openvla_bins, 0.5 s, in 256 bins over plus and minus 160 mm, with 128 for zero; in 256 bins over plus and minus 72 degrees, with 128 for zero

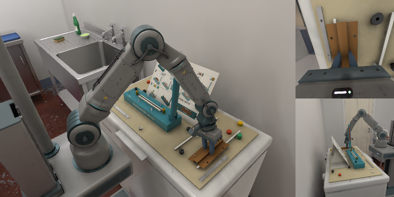R 271 226 913, 18 87 45, -62 -25 74, 23. Base. Camera 764, -6 -81 -58

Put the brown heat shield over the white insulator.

98 105 112 127 116 123 43 128 128 128
